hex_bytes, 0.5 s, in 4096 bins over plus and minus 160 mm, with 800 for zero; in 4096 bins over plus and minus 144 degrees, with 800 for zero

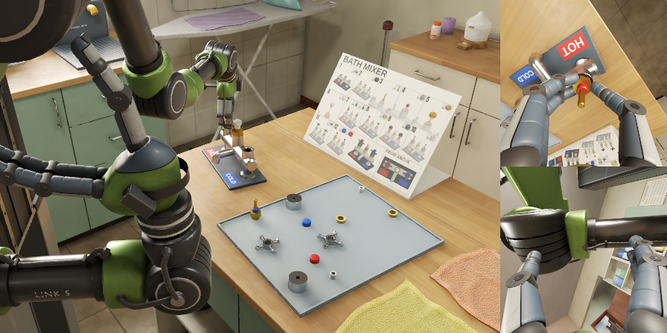R -192 202 422, -72 -69 -5, -69 72 -6, 126, tips 0 -75 146, 12 74 147, -12 74 147. L -68 695 1371, -1 100 -3, 19 3 98, 17, tips 0 18 144, 12 -15 146, -12 -17 146. Base. Camera 1666, 0 53 85, 100 0 0

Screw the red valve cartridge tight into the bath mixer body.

8008008008008008000008008008008008008008008008007FA7F97FD8018017DDD6280092B87780073184480070885D800800800
